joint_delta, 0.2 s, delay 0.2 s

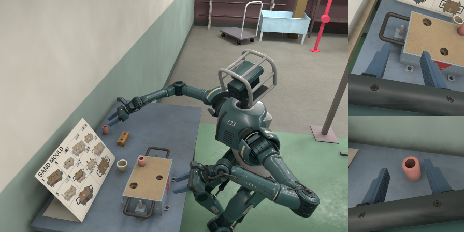R joints 76 63 -80 80 -125 33 36, 676 -434 92, 85 -2 -52, -3 -100 -1, 58. L joints 148 86 -132 127 86 -48 -159, 469 288 223, 74 -35 -57, -42 -91 1, 50. Torso joints 332. Base. Camera 707 1007 1067, -25 -79 -56, -96 29 1

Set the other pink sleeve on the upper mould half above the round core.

R500499501499498501501500 L508536520495507457477500 B500500500
